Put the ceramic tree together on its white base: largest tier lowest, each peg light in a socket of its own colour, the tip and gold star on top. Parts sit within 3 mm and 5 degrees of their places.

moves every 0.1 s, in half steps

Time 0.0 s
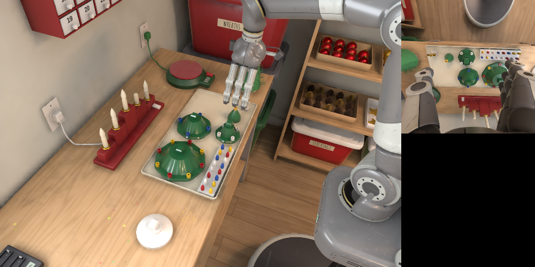C547 R536659459500600500461500408153t500408676i530590678m500590678r470590678e599567386

hold
Ri500503499r500503499
Ri500513494r500513494
Ri500520490r500520490
Ri500528482r500528482
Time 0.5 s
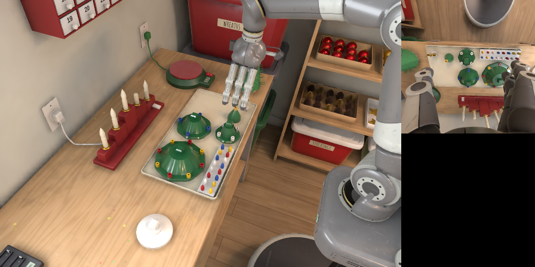C547 R536659459500600500461500408153t500408676i530605672m500590678r470605672e599567386

Ri500522485r500522485
Ri500515489r500515489
Ri500508494r500508494
hold
Rt500501500m500499500
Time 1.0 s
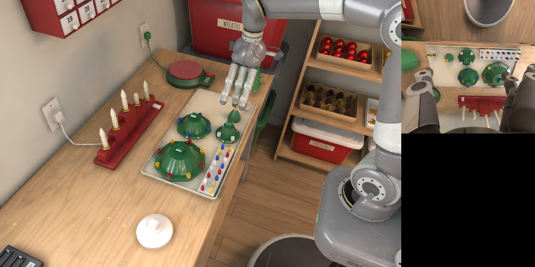C547 R536659459500600500461500408153t500407676i530624658m500590678r470624658e599567386

R500504498500498500500t500509500m500491500
R498510496500496500500t500512500m500488500
R498518492500492500500t500511500m500489500
R495528488500486500500t500509499m500490499
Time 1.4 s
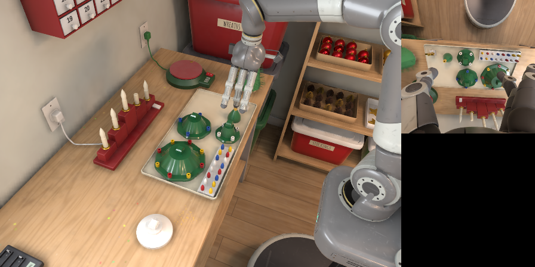C547 R536662457500600500465500406135t500419676i530624658m500578679r470624658e599567386

R495534486500484500500t500508499m500489499
R495540484500482500500t500507500m500489500
R495544482500480500500t500507500m500488500
R493546482500478500500t500507500m500488500
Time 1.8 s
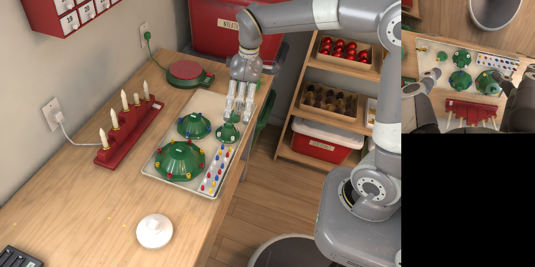C547 R535670454500600500477500403117t500426676i530624658m500566678r470624658e598567387

R493544482500480500500t500507500m500488500
R493544482500480500500t500508500m500488500
R495544482500478502500t500508500m500488500
R493546482500478502500t500509500m500488500
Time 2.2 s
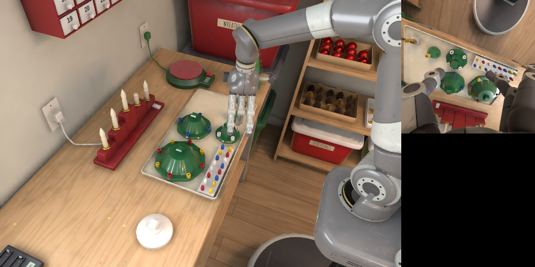C547 R533682450500600500495500400091t500435676i530624658m500550678r470624658e596568388

R493544482500480500500t500510500m500488500
R493544482500480500500t500510500m500488500
R493544482500480500500t500510500m500488500
R495546482500480500500t500509500m500488500
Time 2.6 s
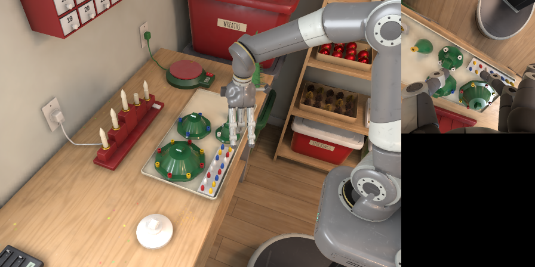C547 R532692446500600500511500401067t500446676i530624658m500536678r470624658e593569390

R493544482500478502500t500511500m500488500
R493544480500478502500t500511500m500488500
R495544482500480500500t500512500m500489500
R495544484500482500500t500512500m500495500
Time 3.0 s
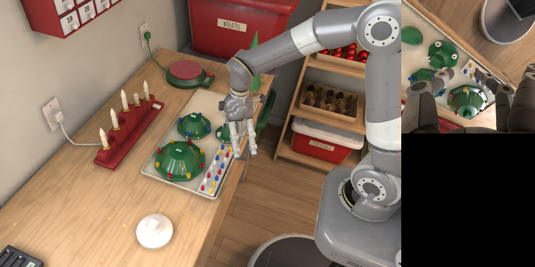C547 R530700443500600500525500403045t500456676i530624658m500524678r470624658e590571393

R495538486500482500500t500513500m500496500
R495530486500486500500t500513500
R496522490500490502500t500513499
R498514494500494502500t500503499m500496499
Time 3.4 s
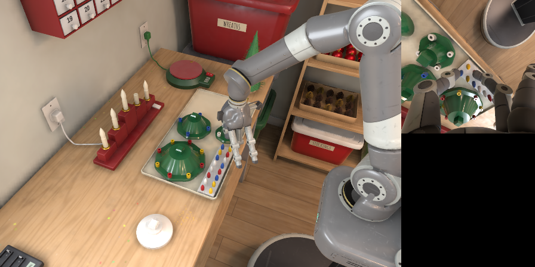C547 R529708440500600500536500407026t500471676i530624658m500520678r470624658e588572395

R500508498500496500500t500508497i500498501m500486495r500498501
Rt500505500i500501499m500501500r500501499
Rt500504500m500503501
Rt500502501
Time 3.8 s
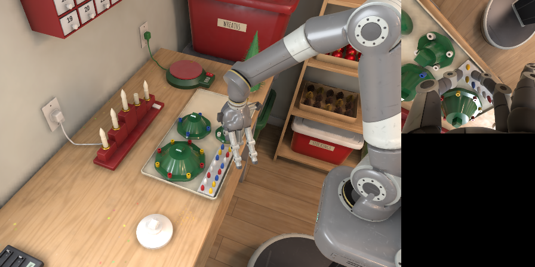C547 R529709439500600500537500407019t500476675i530622660m500518678r470622660e587573396

Rt500502499i500503497m500496498r500503497
R502508500t500502500m500502500
R502522500i500503497r500503497
R500530500i500505496
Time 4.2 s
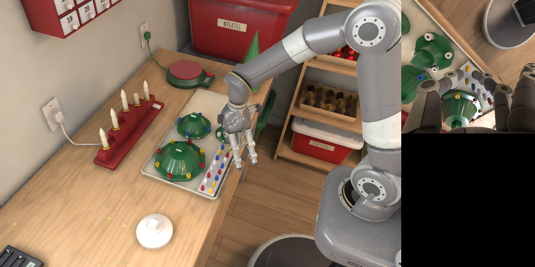C547 R529712440500600500537500407018t500478675i530621660m500519677r470621660e586573397

R500528500m500502501
R500522500i500503497r500505496
R500520500
R500514500r500503497
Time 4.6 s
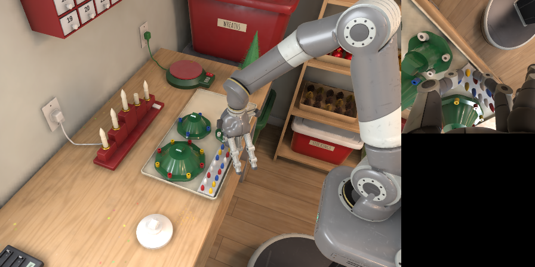C547 R529717439500600500537499407019t500478675i530625657m500520678r470625657e584575399

Rr500500499
hold
hold
R500500500m500499500r500501500
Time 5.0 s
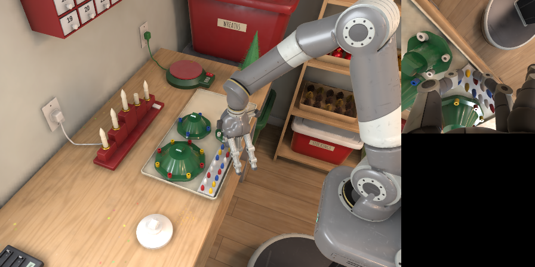C547 R529717439500600500537500407019t500478675i530625657m500520678r470624657e583575400

Rt500504500m500495500
R500500500500498500500
Rm500495500
R500498500t500504501m500495500
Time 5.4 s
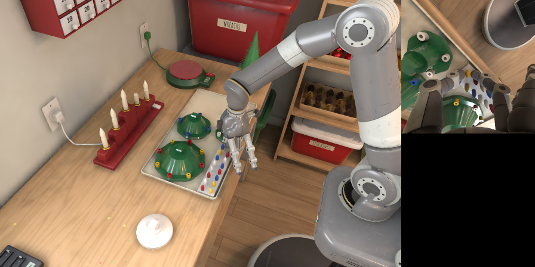C547 R529717440500600500538500407011t500481675i530625657m500516678r470625657e583575400

R500486500t500504501m500495500
R500478500500502500500t500499500m500499499
R500484500t500502499i500498502m500495498r500499501
Rt500505497i500493506m500491495r500496504
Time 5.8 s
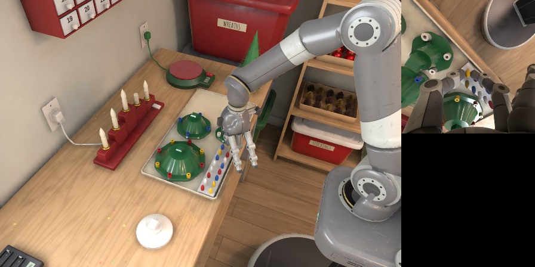C547 R529714439500600500537500407009t500482676i530624657m500514678r470625657e585574398

R500500500t500508496m500488495r500491508
Rt500507497i500492506m500489496r500491508
R500496498500502500500t500507497i500492506r500492506
R496478496500512500500i500492506r500491506
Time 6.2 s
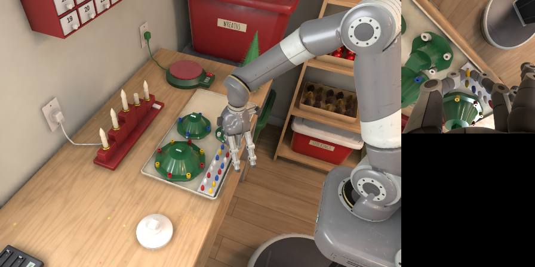C547 R529713439500600500536500407007t500483675i530615665m500513678r470613667e585574398

R487458489500524500500i500492505r500494504
R464454470500538500500i500492505r500498501
R440464451500550500500i500492505
R423482440500554498500i500492505r500503498
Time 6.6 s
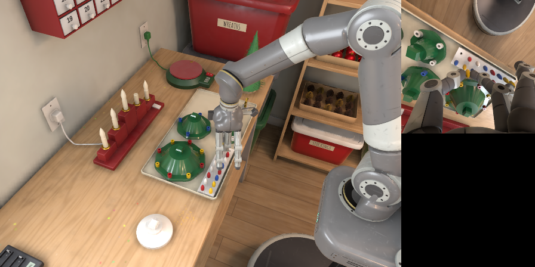C547 R519704432500600500505500400007t500483675i530605671m500513678r470603673e585572392

R421498436500556498500i500492505
R423508436500556500500i500493504
R423512436500556502500
R423512436500556502500
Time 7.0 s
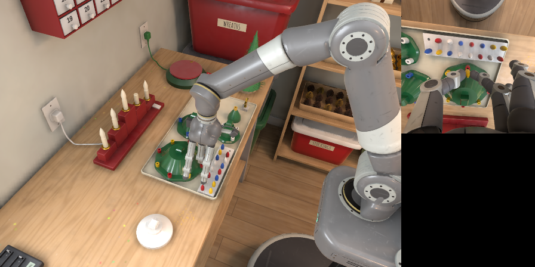C547 R502706417500600500463500407007t500483675i530598675m500513678r470604673e575575388

R427512440500552500500
R444508453500540500500
R462506468500528502500
R481502485500514502500
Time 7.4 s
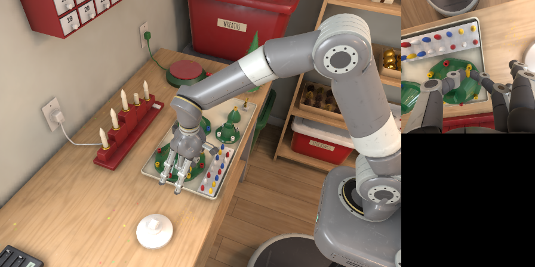C547 R491708408500600500439500421007t500483675i530598676m500513678r470604673e566579384

hold
hold
hold
R502508500
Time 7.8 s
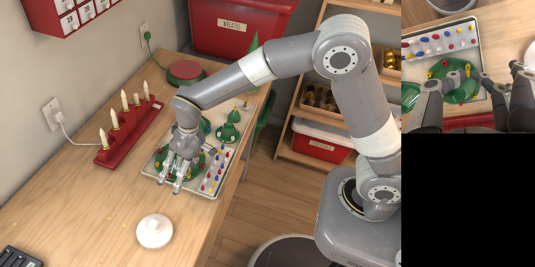C547 R491708408500600500438500421007t500483675i530598676m500513678r470604673e566579383

R500516498
R500520498
R500518500
R500510500
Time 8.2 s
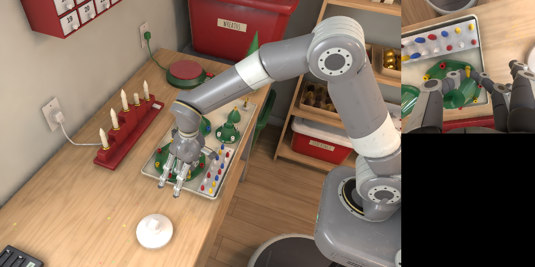C547 R491712408500600500439500421007t500483675i530598676m500513678r470604673e564581384

hold
hold
R500508500
R500514502
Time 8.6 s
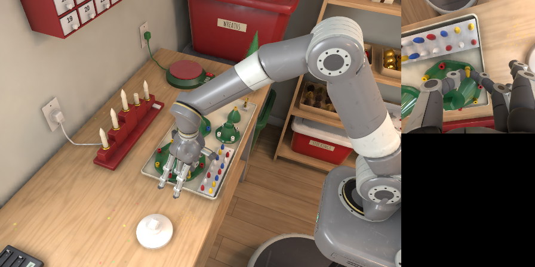C547 R491712408500600500439500421007t500483675i530598676m500513678r470604673e563581384

R500510502
hold
hold
hold
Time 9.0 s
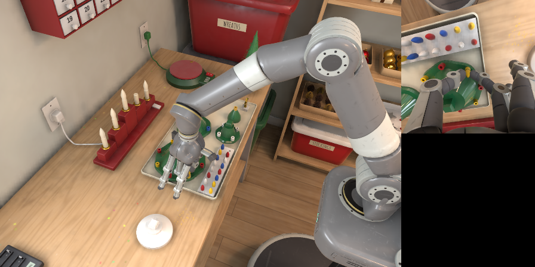C547 R491714408500600500439500421007t500483675i530598676m500513678r470604673e563581385

Rt500503499m500494498r500502499
Rt500500501m500499500r500501500
Rt500498500m500502500
R500496500500502500500t500497500m500503500
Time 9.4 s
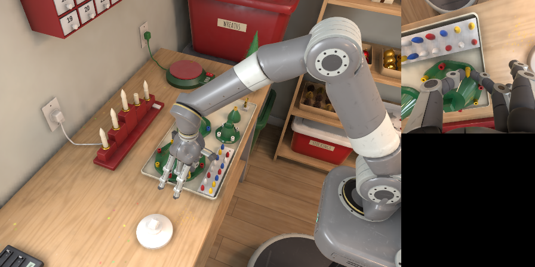C547 R491714408500600500438500421010t500482676i530598676m500515678r470604673e563581385

R502484498500504500500t500496499m500504499
R508470494500508500500i500502499m500504500r500502499
R531464474500526500500t500499500i500513492m500504500r500509494
R558466453500546500500t500499501i500520488r500511493
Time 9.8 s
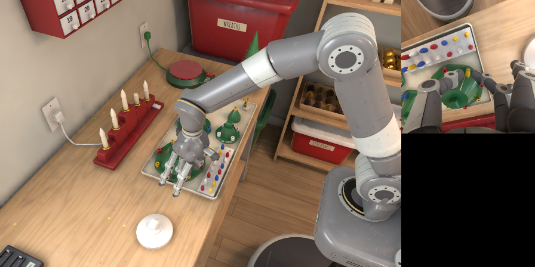C547 R495707404500600500427500431017t500479675i530603672m500519678r470608670e568578382

R577482440500556500500i500520487r500516488
R579502440500556500500i500514490r500511491
R556534457500546498500i500507494r500506495
R529554477500534498500i500505495r500506494
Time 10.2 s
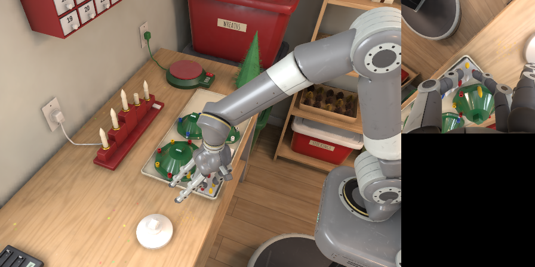C547 R509711393500600501407500463019t500478676i530621661m500520678r470619662e578572374

R510550492498518498500i500504496r500505495
R502532498i500505496r500505496e476512497
R502516500i500503497
Ri500505496
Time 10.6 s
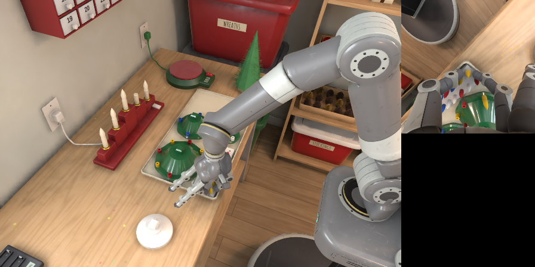C547 R510717392500600500405500468019t500478676i530622659m500520678r470625657e573574374

hold
hold
hold
R498500500t500505500m500496500
hold
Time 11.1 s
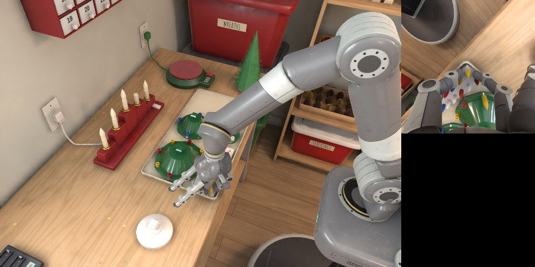C547 R510717393500600500405500468018t500478676i530625657m500520678r470625657e573574374

R498500500500498500500t500505500m500495500
R498496500t500505500m500495500
R500486500t500505500m500495500
R500478500500502500500t500502499m500498499
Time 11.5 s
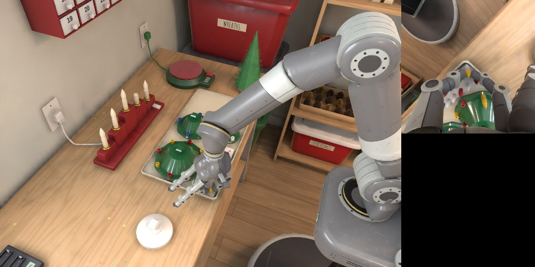C547 R509716393500600500406500467009t500483676i530625657m500516679r470625657e573574374

R500484500t500504498i500497503m500493497r500498502
R500494500t500506497i500493506m500489495r500494505
Rt500507497m500488495r500491508
Rt500508497i500492506m500488495r500491507
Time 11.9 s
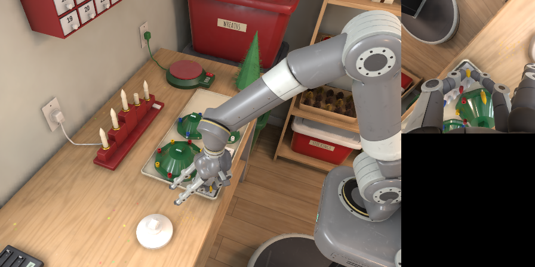C547 R510714393500600500405500468008t500484676i530620662m500515678r470620661e575573373

R500496500500502500500i500492506r500492506
R496480502500516500500i500492506r500492506
R488462507500532500500i500492505r500492505
R469456518500546500500i500492505r500492505
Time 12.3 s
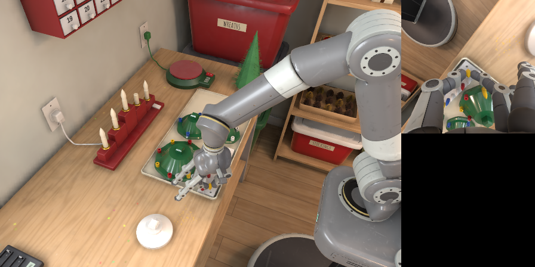C547 R508709393500600500402500480007t500484676i530611668m500515678r470610669e577572372

R451464528500556500500i500492505
R440480535500560500500i500492505r500494504
R436492537500560500500
R436500537500560500500
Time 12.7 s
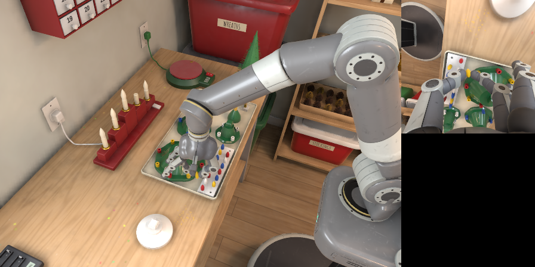C547 R496704400500600500403500524007t500484676i530601674m500515678r470603673e570575372

R434504537500562500500i500498501r500499500
R434508537502562500500
R434508537502560502500
R436508537500560502500i500499500r500498501
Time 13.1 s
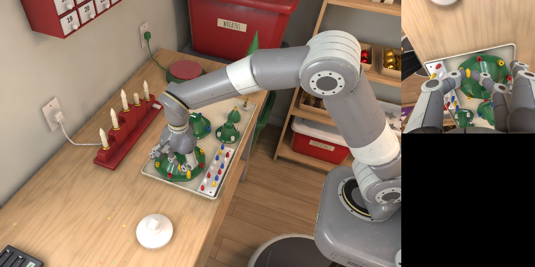C547 R482705409501600500425501566007t500484676i530599675m500515678r470601674e557584373

R436508539500560502500
R434510539500560502500i500498500r500496502
R438508535502558502500i500497501
R449506531502548502500
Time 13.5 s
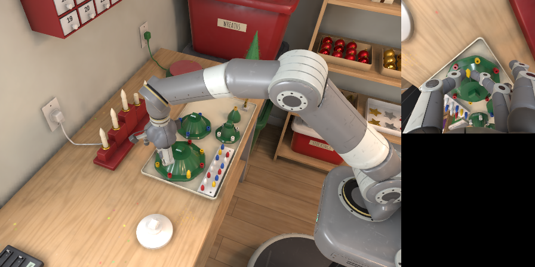C547 R469707416501600500457501590007t500484676i530598675m500515678r470599675e545595374

R463504522500534502500
R479502513500518502500i500498501r500498500
R494500504500506502500
hold
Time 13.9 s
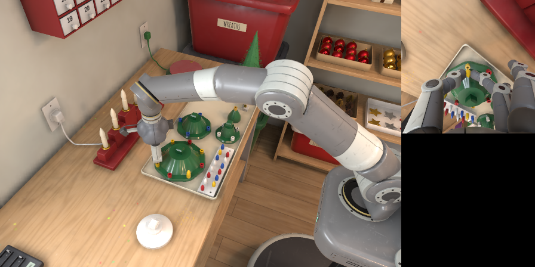C547 R462708420500600500478500598007t500484676i530595676m500515678r470596676e541600375

Rr500499501
R500502500
R500510500
R502516500
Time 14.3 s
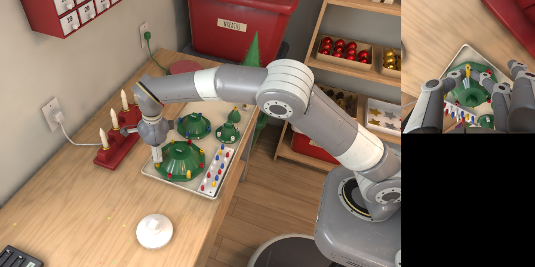C547 R462709420500600500478500597007t500484676i530595676m500515678r470595676e541600375

R502520500
R500518500
R500510500
hold
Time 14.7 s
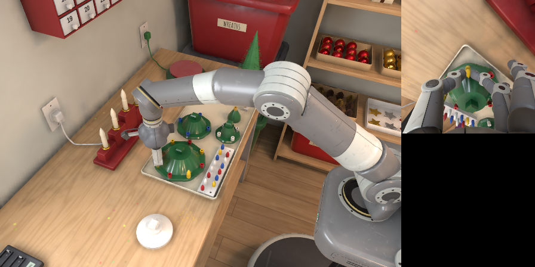C547 R462712420500600500478500597007t500484676i530595676m500515678r470595677e540601375

hold
hold
R500508500
R500514500
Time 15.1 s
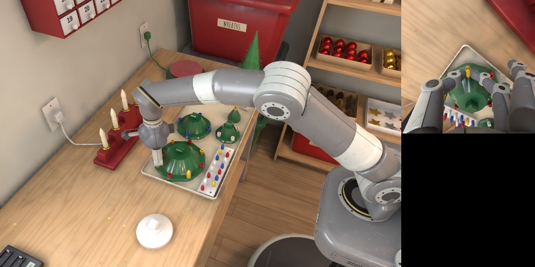C547 R463713420500600500478500597007t500484676i530595676m500515678r470595677e540601375

R500512500
hold
hold
R502500500t500504499m500494498
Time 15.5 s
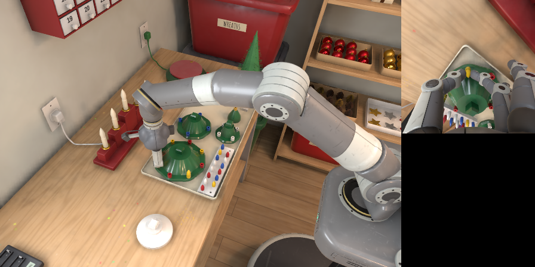C547 R462714420500600500478500597007t500484676i530595676m500514678r470595677e540602375

Rt500499500m500499500
R500500500t500498500m500501500
R500498500t500497500m500503500
R500486500500502500500t500496500m500504500
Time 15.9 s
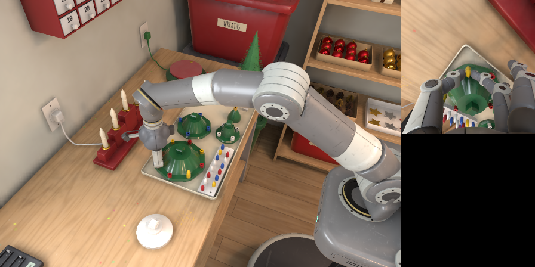C547 R463714420500600500478500597011t500482676i530595676m500516678r470595677e540602375

R502468502500508500500
R514444505500526500500t500497500i500511494r500511494
R532432508500544500500i500517491r500517491
R561442515500556500500i500520488r500521487
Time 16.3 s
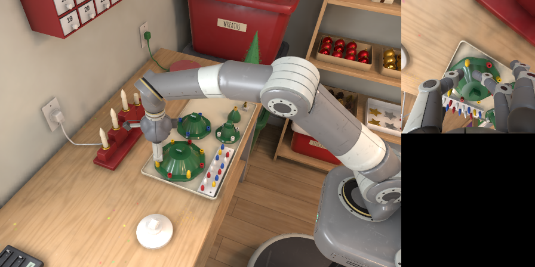C547 R466703421499600500496500600018t500479676i530603672m500519678r470603672e544596373

R583464524500560498500i500516489m500501500r500519487
R593488527500560498500i500514490r500513490e539460478
R595504527500560498500i500510492r500509493
R595512527500560498500r500504496
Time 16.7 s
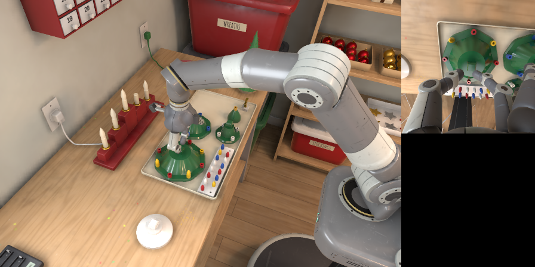C547 R485699426500600500541500591019t500478676i530622660m500520678r470622659e553587369

R598514529500560500500
R598516529500560500500i500502499r500503497
R595518527500560498500r500503497
R589528526500558498500r500503497
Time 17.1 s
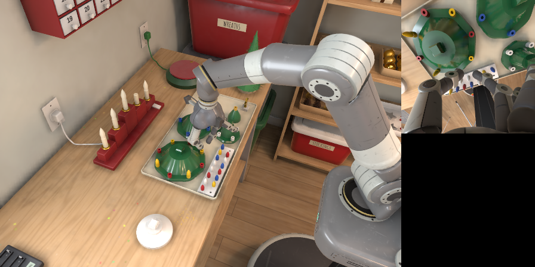C547 R507703432499600500578501563019t500478676i530625657m500520678r470621660e560581367

R581540524500556498500r500503497
R557550515500544498500r500503497
R526554507500528498500r500503497
R508544504502512498500
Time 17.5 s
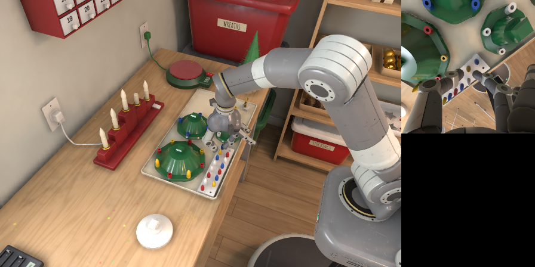C547 R519713436500600499594501533019t500478676i530625657m500520678r470619662e558583368

R502530502r500503497
R500514498r500503497
R500504498r500503497
Rr500503497
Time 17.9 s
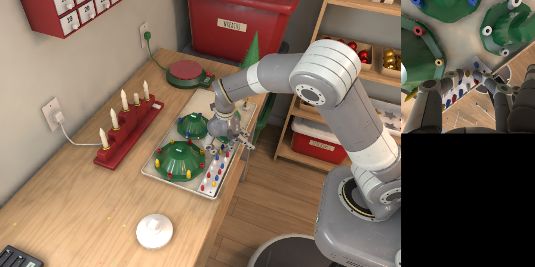C547 R520717436500600500595500532019t500478676i530625657m500520678r470617664e555585368

Rr500505496
Rt500505500m500496500r500509492
Rt500506500m500495500
Rm500495500
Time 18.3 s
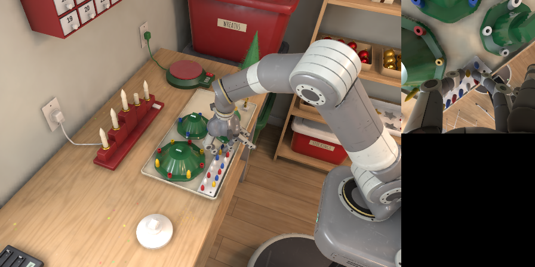C547 R520717436500600500595500533012t500482676i530625657m500517678r470620661e555585368

Rt500506500m500495500
R500498500t500501500m500499500
R500488500t500503498i500498501m500495498r500503497
R500478500t500506497i500494505m500490496r500500499
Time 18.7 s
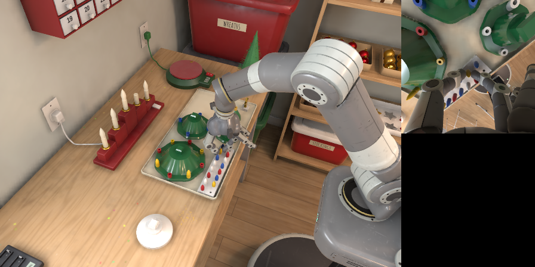C547 R520715436500600500595500532009t500484676i530623658m500516678r470620661e556584368

R500482500t500508496i500493506m500487494r500496504
Ri500492506m500488495r500494505
Rt500508497i500492506r500494505
Ri500492506r500494504
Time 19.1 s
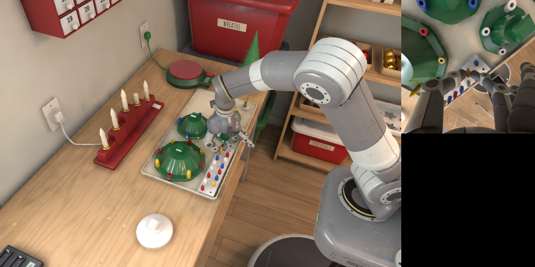C547 R519714436500600500595500533007t500484676i530615664m500515678r470614666e557584368

R500498500i500492505r500495504
R488486503500504500500i500492505r500495503
R472474507500506500500i500492505r500494503
R447474515500510500500i500492505r500496503
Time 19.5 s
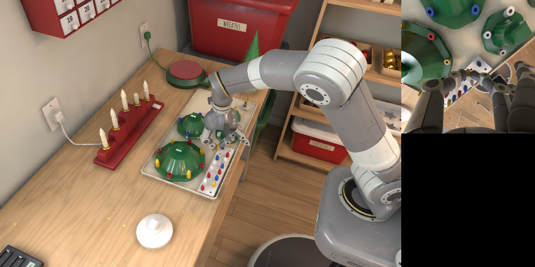C547 R515710437500600500596500529006t500485675i530605671m500514677r470606671e557584367

R423478522500512500500i500492505r500495503
R411484524500514500500i500493504r500495503
R409488524500514500500r500501499
R409490524500514502500
